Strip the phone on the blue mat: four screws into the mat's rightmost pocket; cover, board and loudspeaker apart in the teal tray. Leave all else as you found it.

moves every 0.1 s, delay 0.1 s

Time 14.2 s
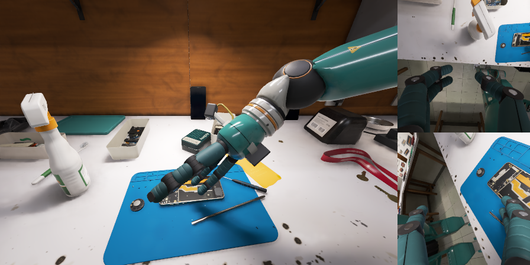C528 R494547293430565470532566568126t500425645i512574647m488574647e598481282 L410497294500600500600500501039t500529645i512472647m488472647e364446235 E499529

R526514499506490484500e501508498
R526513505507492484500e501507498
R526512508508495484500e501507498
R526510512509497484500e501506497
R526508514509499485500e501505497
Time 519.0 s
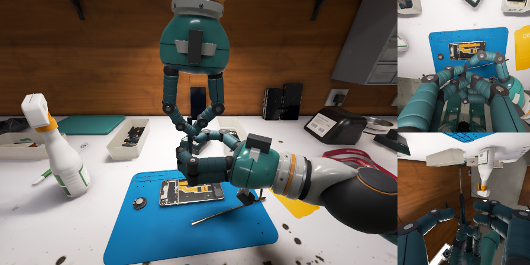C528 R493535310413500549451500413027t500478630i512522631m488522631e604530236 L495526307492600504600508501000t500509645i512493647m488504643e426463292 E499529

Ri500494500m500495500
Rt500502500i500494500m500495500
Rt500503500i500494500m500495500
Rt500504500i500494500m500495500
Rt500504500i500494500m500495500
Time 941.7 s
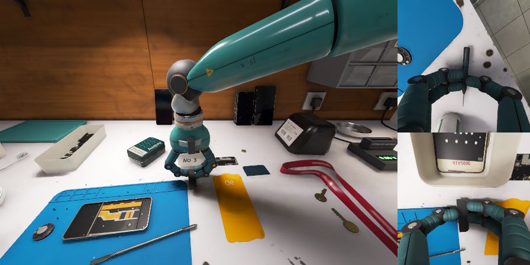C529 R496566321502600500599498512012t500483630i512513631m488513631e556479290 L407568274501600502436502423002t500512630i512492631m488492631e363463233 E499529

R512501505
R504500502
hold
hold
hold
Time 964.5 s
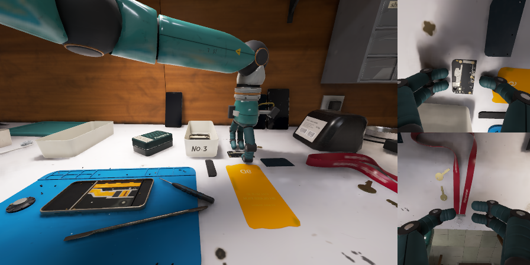C518 R593515294502600500600498506024t500479629i512520631m488520631e636447235 L530543340500600502501502400048t500533630i512468631m488468631e462477307 E503517

Li500512500
Lt500495500i500506500m500506500
Lt500503499i500501499m500501499
Lt500501498i500500499m500503498
L500501500t500500498
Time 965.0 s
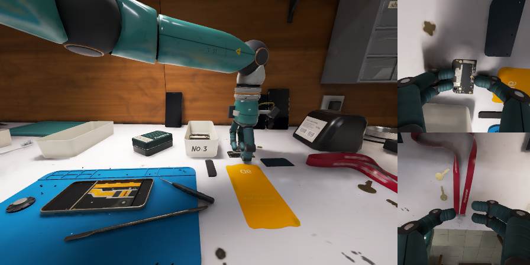C518 R593515294503600500600498506024t500479629i512520631m488520631e636447235 L530543340500600503501503400031t500526630i512478631m488476631e462477307 E503517

L500501500t500497499i500502499m500503499
Lt500496501i500502501m500503501
L500500500t500498501i500501500m500500501
Lt500498500i500502500m500501500
Lt500498499i500502499m500502499
hold
Lt500498500i500502500
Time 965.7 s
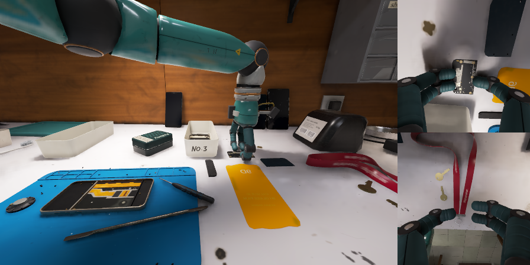C518 R593515294502600500600498506024t500479629i512520631m488520631e636447235 L529544340500600502501502400024t500522628i512481630m488481630e462477307 E503517

Lm500501500
L500499500m500501500
L500498500t500501501i500497501m500498501
L500498500t500507501i500491501m500492501
hold
L500499501i500494500
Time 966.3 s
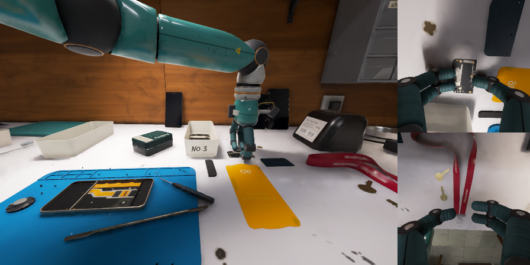C518 R593515294502600500600498506024t500479629i512520631m488520631e636447235 L529543340500600502501502400029t500524629i512477631m488478631e462477307 E503517

Lm500497500
L500500500
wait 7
L500501500
L500502500
L500503500
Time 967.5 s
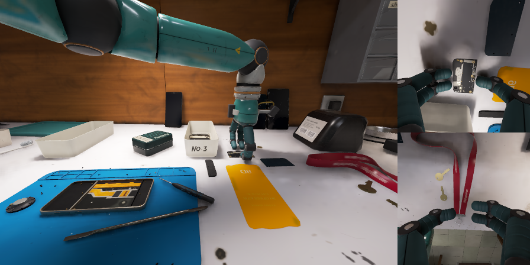C518 R593515294502600500600498506024t500479629i512520631m488520631e636447235 L529543340500600502501502400037t500528629i512473631m488473631e462477307 E503517

L500503500
L500503500
L500504500
L500500500
Lt500501501
hold
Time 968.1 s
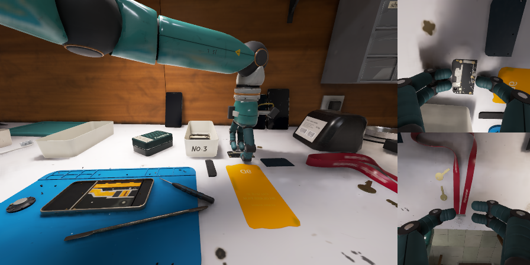C518 R593515294503600500600498506024t500479629i512520631m488520631e636447235 L529544340500600502501502400037t500527629i512473631m488473631e462477307 E503517

hold
hold
hold
hold
L500501501
L500502501499500500500
Lt500500501
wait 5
L500502500500500500500
L500502500499500500500
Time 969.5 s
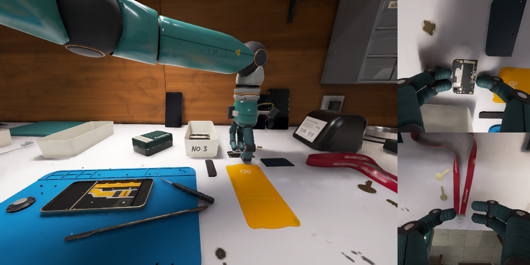C518 R593515294503600500600498506024t500479629i512520631m488520631e636447235 L529544340500600501500501400038t500528629i512473631m488473631e462477307 E503517

hold
hold
L500503500
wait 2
Lt500495500i500505500m500505500
L500502500
Lm500505500
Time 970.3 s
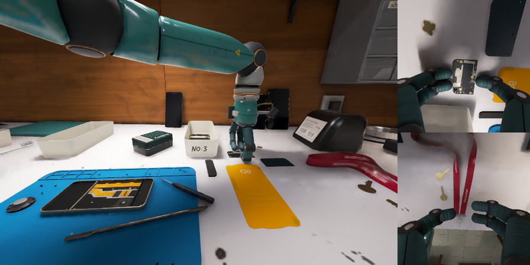C518 R593515294503600500600497506024t500479629i512520631m488520631e636447235 L529544340500600500500500400034t500526629i512475630m488475630e462478307 E503517

Lt500501500i500501500m500501500
Lt500499499i500502499m500502499
hold
Lt500498499i500502499m500502499
L500502500
L500503500
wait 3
L500499500
L500495500
L500489500
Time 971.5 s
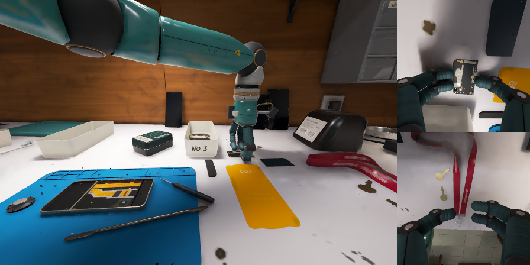C518 R593515294502600500600498506024t500479629i512520631m488520631e636447235 L529543341500600500500500400033t500526629i512477630m488476630e462477307 E503517

L500486500
L501490500
hold
L500500500
hold
L498498499
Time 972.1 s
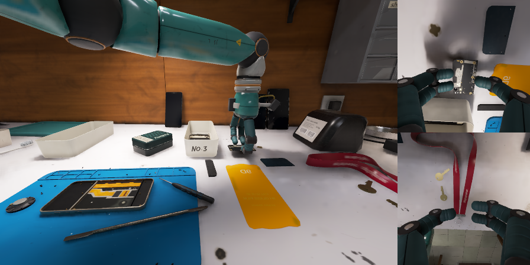C518 R593515294503600500600498506024t500479629i512520631m488520631e636447235 L530539340500600500500500400033t500526629i512477630m488476630e462475307 E503517

L493488497
L488477494
L486471492
L484470490500499500500
L479470486500492500500
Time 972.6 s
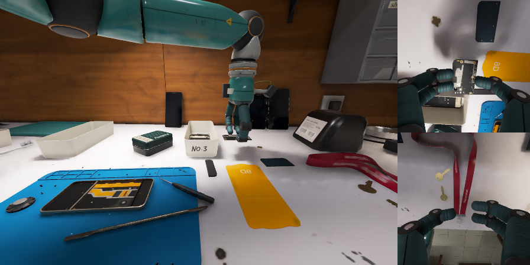C518 R593515294502600500600498506024t500479629i512520631m488520631e636447235 L524529338500600501501501400033t500526629i512477630m488476630e456471309 E503517

L473470482500485500500
L470469480500481500500
L470469479499481501500
L470469480499481501500
L470470480500481500500
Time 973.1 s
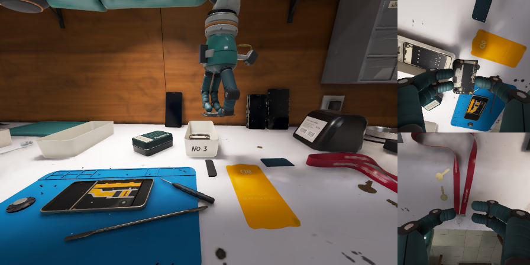C518 R593515294502600500600498506024t500479629i512520631m488520631e636447235 L509512328500600502529502404033t500526629i512477630m488476630e438462310 E503517

L470469480500481500500
L470469479499481501500
L471469480499481501500
Re500500500 L470470480499481500500e470471487
L464473481499481500500e465469482
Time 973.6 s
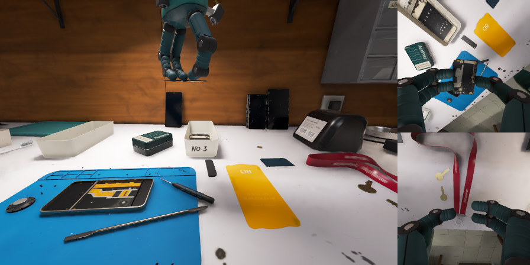C518 R593515294502600500600498506024t500479629i512520631m488520631e636447235 L493496317499600502561502421033t500526629i512477630m488476630e422453307 E503517

L459477481499481500500e461480480
L457479482499481501500
L457479482499481501500
L457480482499481500500
L457480482500481500500
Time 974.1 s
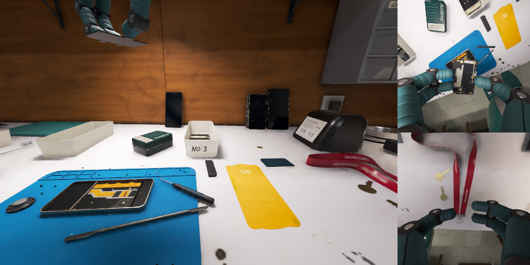C518 R593515294502600500600498506024t500479629i512520631m488520631e636447235 L470483307498600501585502447033t500526629i512477630m488476630e401442296 E503517

L457479482500481500500
L457479482499481501500
L457479483499481501500
L460481484499483500500e473494462
L475488489499490500500
